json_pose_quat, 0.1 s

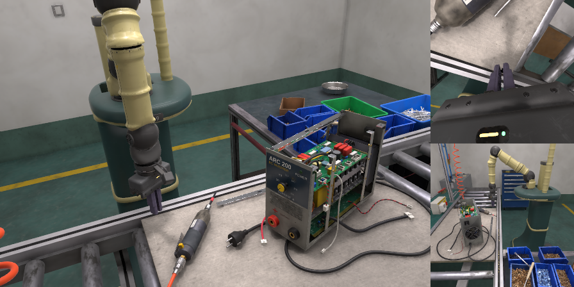R 429 -31 108, 0 0 -100, 57 -82 1, 7. Camera 1178 -115 670, -84 30 -46, 37 93 -6
{"arm": {"position": [0.429, -0.031, 0.108], "rotation": [0.002, 0.954, 0.300, 0.002], "gripper": 0.007}}

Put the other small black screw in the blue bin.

{"arm": {"gripper": 0.000}}
